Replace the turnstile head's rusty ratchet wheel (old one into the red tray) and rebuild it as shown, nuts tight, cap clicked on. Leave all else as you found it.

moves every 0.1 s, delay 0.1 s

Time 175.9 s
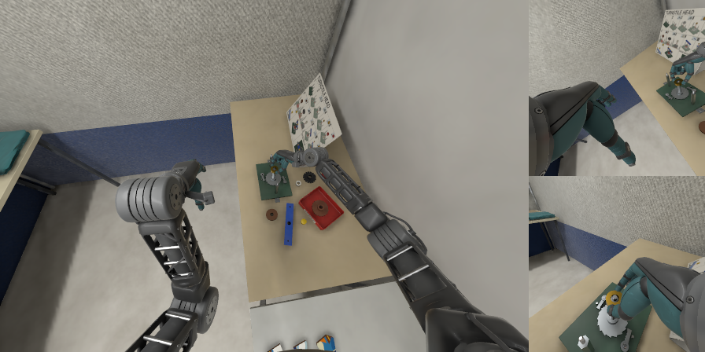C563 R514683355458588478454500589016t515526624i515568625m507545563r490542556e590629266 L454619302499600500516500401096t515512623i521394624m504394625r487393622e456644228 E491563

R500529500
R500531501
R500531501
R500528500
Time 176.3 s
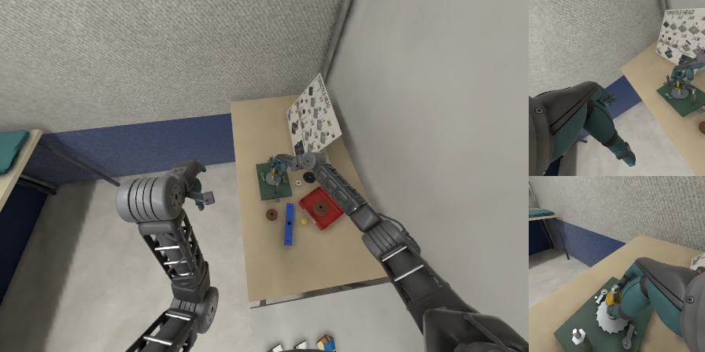C563 R514692355458588477454501589016t515526624i515568625m507545563r490542556e585631266 L454619302499600500516500401096t515512623i521394624m504394625r487393622e456644228 E491563

R500521500
R500514500
hold
hold
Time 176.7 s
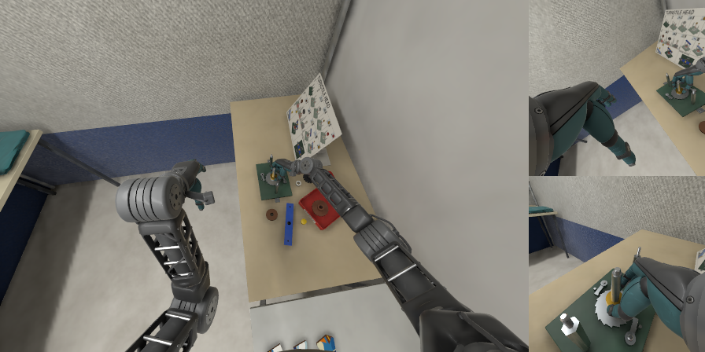C563 R514702354458588477454500589016t515526624i515568625m507545563r490542556e581632266 L454619302499600500516500401096t515512623i521394624m504394625r487393622e456644228 E491563

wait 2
Rt500509498i501492498
Rt501500500i500499500
Rt500498500i500502500
Rt500496500i500504500
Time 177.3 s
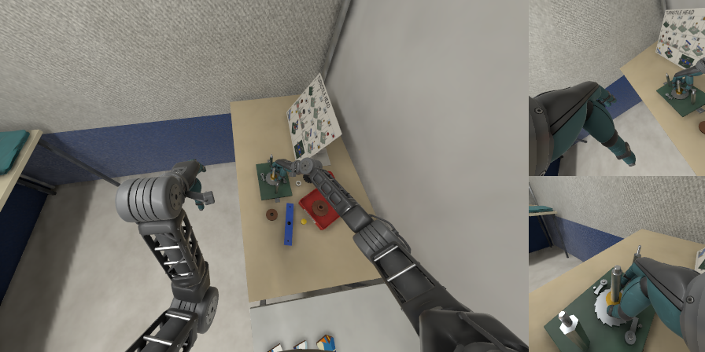C563 R514702354458588478454500589018t515524625i515569625m507545563r490542556e580632266 L454619302499600500516500401096t515512623i521394624m504394625r487393622e456644228 E491563

R500501500t500491500i500508500m500499503r500499502
Ri500508500m500499506r500499505
Rt500495500i500504500m500498507r500498506
Rm500500506r500499506
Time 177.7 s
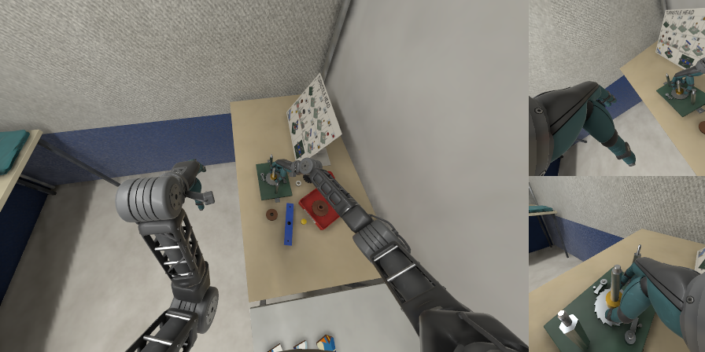C563 R514702354458588478454500589029t515516625i515577625m507544567r490541560e580632266 L454619302499600500516500401096t515512623i521394624m504394625r487393622e456644228 E491563

R500495500m499500505r500499505
R500488500
R500479500m500500502
R500470500m500500501
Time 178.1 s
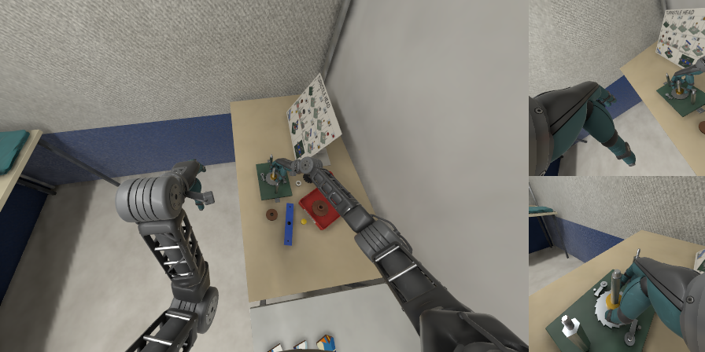C563 R514699355458588478454500589029t515516625i515577625m506543573r490540565e581632266 L454619302499600500516500401096t515512623i521394624m504394625r487393622e456644228 E491563

R500464500
R501461500
R501461500
R500461500e516491504
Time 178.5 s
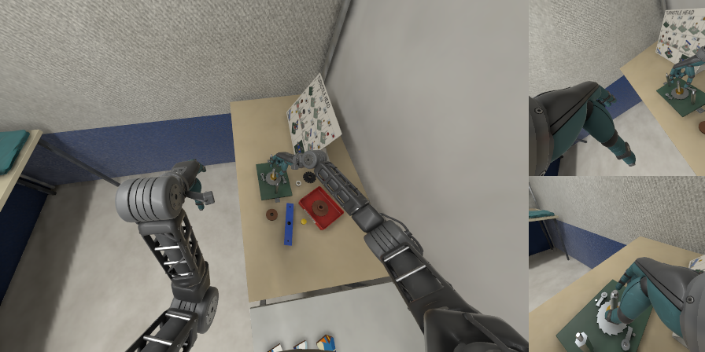C563 R514685355458588478454500589029t515516625i515577625m506543574r490540566e588630266 L454619302499600500516500401096t515512623i521394624m504394625r487393622e456644228 E491563

R502464500
R506468500500501500500
R514479500500503501500
R523493500500505501500
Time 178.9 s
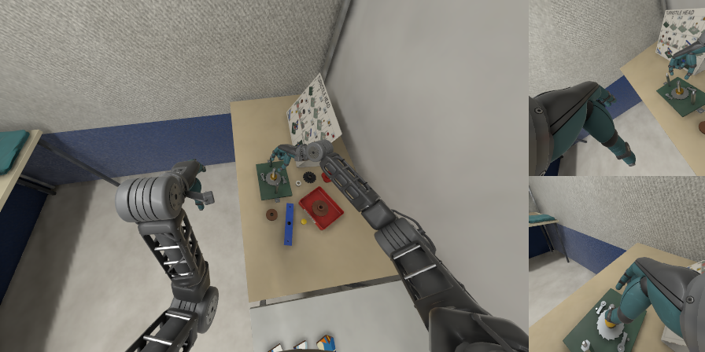C563 R516671355458588479455500589029t515516625i515577625m506543574r490540566e594627267 L454618302499600500516500401096t515512623i521394624m504394625r487393622e456644228 E491563

R535506501499508500500
R544514502500510500500
R550518502500511500500
R551521502500511500500
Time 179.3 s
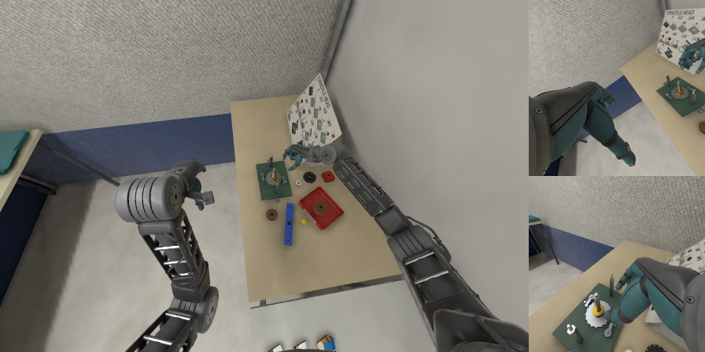C563 R533674356455588484467500594029t515516625i515577625m506543574r490540566e604627260 L454618302499600500516500401096t515512623i521394624m504394625r487393622e456644228 E491563

R551521502500512500500
R551521502500512500500
R551520502500512500500
R551520502500511500500
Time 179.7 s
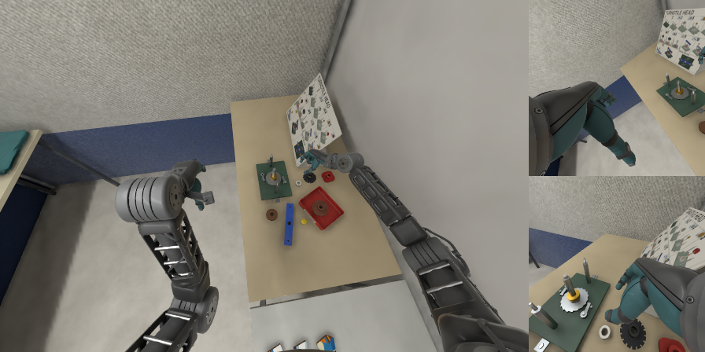C563 R550681356453588491481500598029t515516625i515577625m506543574r490540566e609627255 L454618302499600500516500401096t515512623i521394624m504394625r487393622e456644228 E491563

R551520502500511500500
R551520502500512500500
R551520503500512500500
R550520502500512500500
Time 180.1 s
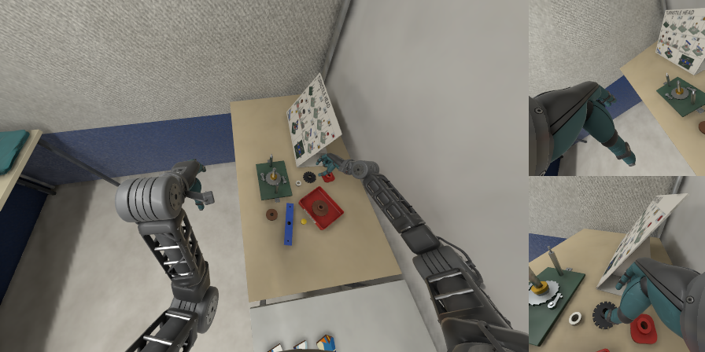C563 R571689358452588499497500600029t515516625i515577625m506543574r490540566e614627249 L454618302499600500516500401096t515512623i521394624m504394625r487393622e456644228 E491563

R545521502500510500500
R536524501500508500500
R524525501500506500500
R512524501
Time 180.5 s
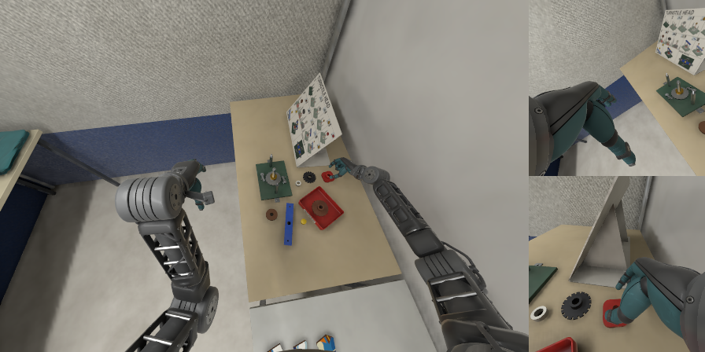C563 R588698359452587505510500600029t515516625i515577625m506543574r490540566e615627247 L454619302499600500516500401096t515512623i521394624m504394625r487393622e456644228 E491563

R505519501
hold
hold
hold
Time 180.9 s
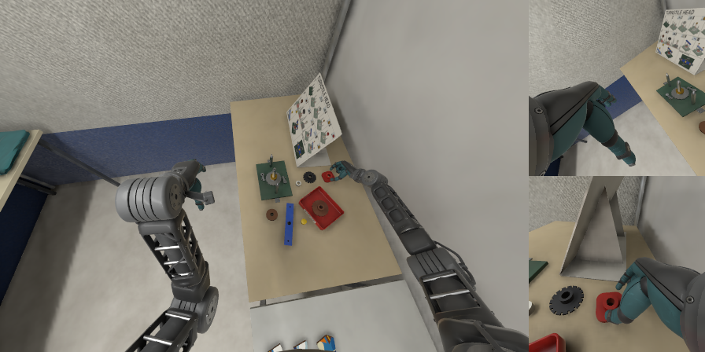C563 R590704359452587506512500599029t515516625i515577625m506543574r490540566e612629249 L454618302499600500516500401096t515512623i521394624m504394625r487393622e456644228 E491563

hold
R499501500t500501500
R499502500t500506500i501495500
R497503500t500503500i500497500
R497504500t500507499i500494499
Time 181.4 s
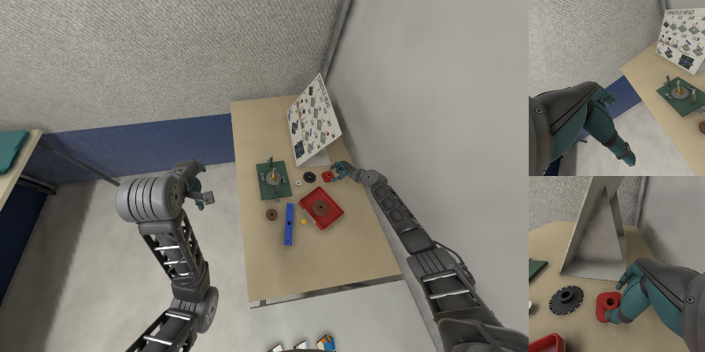C563 R590705359452588505512500599028t515517625i515576625m506543574r490540566e612629249 L454618302499600500516500401096t515512623i521394624m504394625r487393622e456644228 E491563

R496505500t499500500i499500500
R497505500t500499500i500501500
R497504500
R498504500
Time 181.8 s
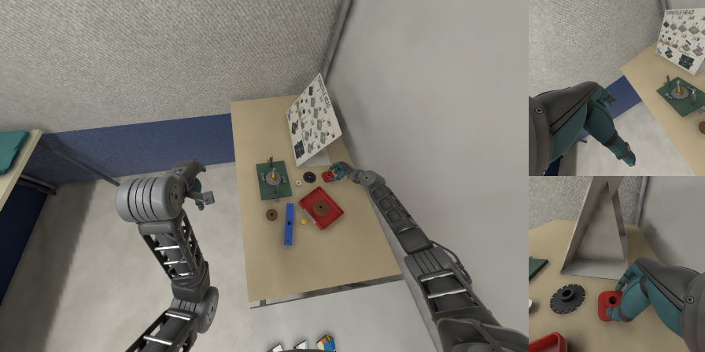C563 R588706359452588505512500599023t515520624i515574625m506543574r490540566e610630249 L454618302499600500516500401096t515512623i521394624m504394625r487393622e456644228 E491563

R498504500
R499504500
R500503500
R500500500
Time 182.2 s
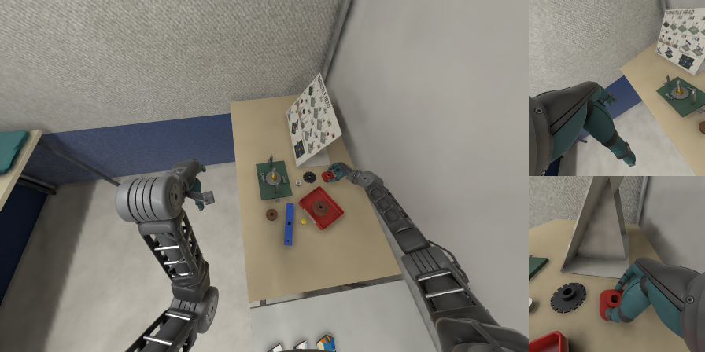C563 R588708359452587505512500599025t516519624i515575625m506543574r490540566e609631250 L454618302499600500516500401096t515512623i521394624m504394625r487393622e456644228 E491563

hold
Rt499501500
hold
hold
hold
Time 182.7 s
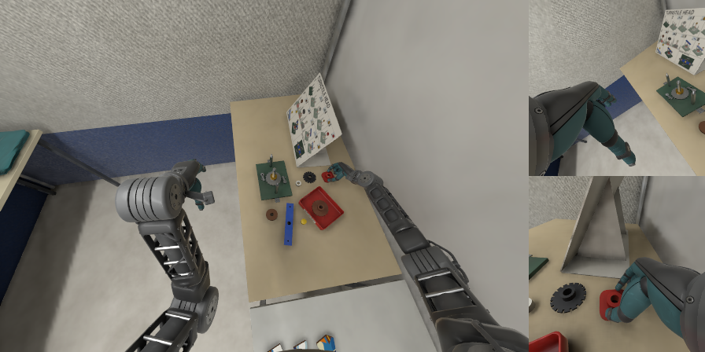C563 R588708359452588505512500599025t516519625i515575625m506543574r490540566e609631250 L454618302499600500516500401096t515512623i521394624m504394625r487393622e456644228 E491563

Rt499500500
R500499500
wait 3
Rt500505500i500496500
hold
Rt500505500
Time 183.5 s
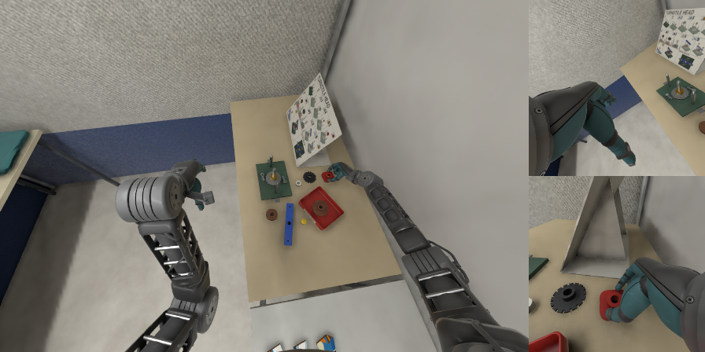C563 R588708359452588505512500599024t515520625i515574625m506543574r490540566e609630250 L454618302499600500516500401096t515512623i521394624m504394625r487393622e456644228 E491563

Rt500505500i500496500
Rt500504500
Rt500505500i500496500
Rt500502500i500496500
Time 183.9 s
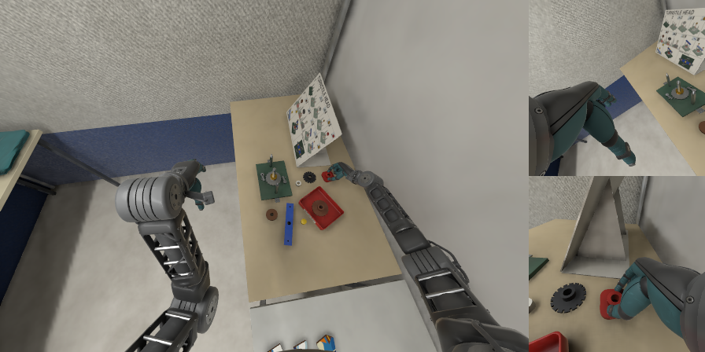C563 R588708359452588505512500599015t515526625i515570625m506543574r490540566e609630250 L454618302499600500516500401096t515512623i521394624m504394625r487393622e456644228 E491563

Rt500503499i500497499
Rt501510497i501491498m500500498r500500498
Rt502516495i502486496m500500497r500500497
R500497500t502517495i502484496m500500497
R500491500m500500497r500500497
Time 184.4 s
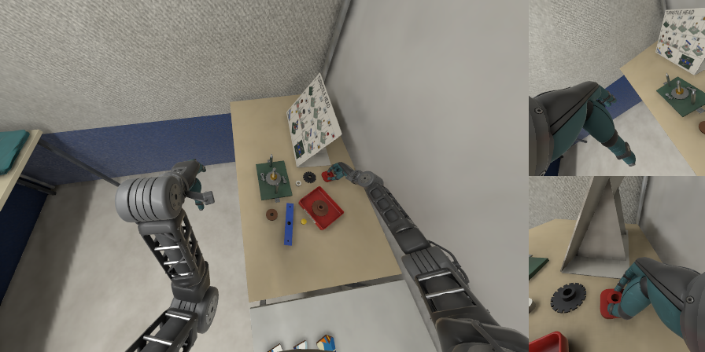C563 R588708359452588505512500599012t515529624i516568625m506543572r490540563e609630250 L454618302499600500516500401096t515512623i521394624m504394625r487393622e456644228 E491563

R500482500t501515496m500500497r500500497
R499474500500500499500m500500497
R492472499500498499500m500500497r500500497
R481476499500496500500
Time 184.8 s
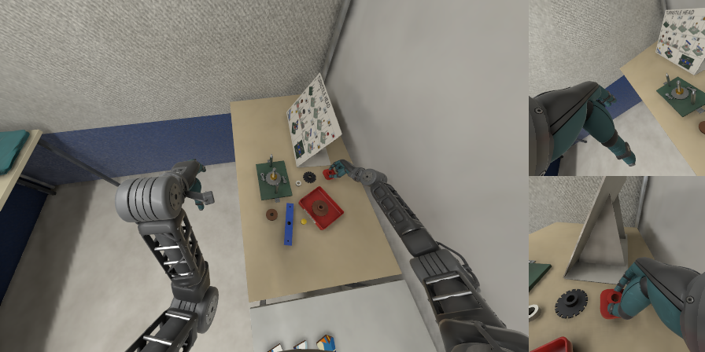C563 R587700359453588506512500599012t515529624i516568625m506543568r490540560e613629248 L454618302499600500516500401096t515512623i521394624m504394625r487393622e456644228 E491563

R468480499500493501500m500500497r500501497
R457480499500490501500
R451479499500488500500
R448478498500488500500m500501498r500501499
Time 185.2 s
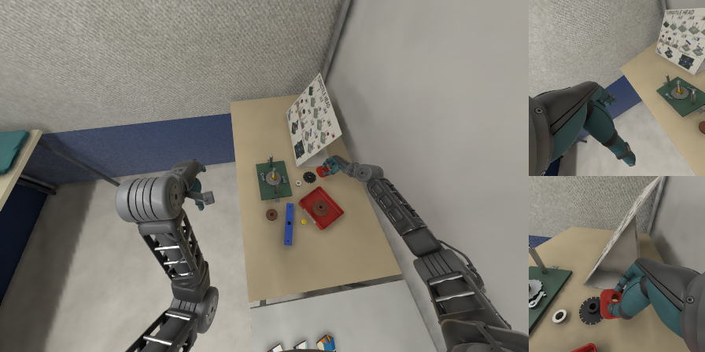C563 R574691358452588501501500600012t515529624i516568625m506543565r490541557e615628247 L454619302499600500516500401096t515512623i521394624m504394625r487393622e456644228 E491563

R448479498500488500500
R448479498500488500500
R449479499500488500500m500501499r499501499
R448478498500487500500
